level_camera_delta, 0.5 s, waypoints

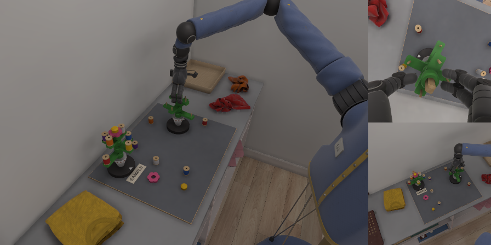R 7 779 1112, -1 100 -3, -19 -3 -98, 50, tips 0 -37 161, 15 35 163, -15 35 163. Base. Camera 987, 3 65 76, 100 -4 0

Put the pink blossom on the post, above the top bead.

R510480489500500500503t500499501i500502500m500502500 B500500500
